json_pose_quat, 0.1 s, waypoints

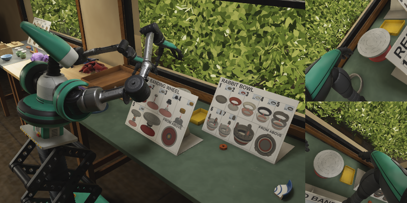R 582 -289 1152, 1 0 -100, 99 -12 1, 96, tips 15 -22 117, 21 117 119, 4 116 119, -13 117 115, -29 114 95. L 585 -86 1014, 1 -2 -100, -89 46 -2, 96, tips 15 27 115, 21 -120 115, 3 -120 117, -13 -121 113, -28 -117 92. Base. Camera -496 -1410 1713, 58 68 -45, 74 -67 -6
{"right": {"position": [0.582, -0.289, 1.152], "rotation": [0.003, 0.747, 0.665, 0.003], "gripper": 0.096, "thumb": [0.015, -0.022, 0.117], "index": [0.021, 0.117, 0.119], "middle": [0.004, 0.116, 0.119], "ring": [-0.013, 0.117, 0.115], "little": [-0.029, 0.114, 0.095]}, "left": {"position": [0.585, -0.086, 1.014], "rotation": [0.001, -0.522, 0.853, -0.010], "gripper": 0.096, "thumb": [0.015, 0.027, 0.115], "index": [0.021, -0.120, 0.115], "middle": [0.003, -0.120, 0.117], "ring": [-0.013, -0.121, 0.113], "little": [-0.028, -0.117, 0.092]}, "base": [0.000, 0.000, 0.000]}

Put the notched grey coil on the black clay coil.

{"right": {"position": [0.581, -0.291, 1.153], "rotation": [0.002, 0.744, 0.669, 0.002], "thumb": [0.015, -0.023, 0.117], "index": [0.021, 0.119, 0.116], "ring": [-0.013, 0.116, 0.116]}, "left": {"position": [0.634, -0.046, 0.968], "rotation": [0.004, -0.455, 0.890, -0.005], "thumb": [0.015, 0.027, 0.114]}}
